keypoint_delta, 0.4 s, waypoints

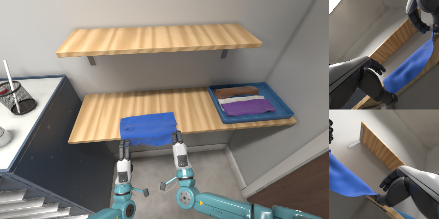R 44 550 340, -9 36 93, -4 -93 36, 22, tips 15 26 124, 21 63 126, 4 63 126. L -158 589 310, -10 19 98, 2 98 -19, 71, tips 15 -4 125, 21 -90 125, 4 -90 125. Base. Camera 562, 0 74 67, 100 0 0

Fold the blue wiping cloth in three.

R500505499500485505501515493t500508500i500490500m500490500 L500500500500505499500496501t500500500m500500500 B500500500
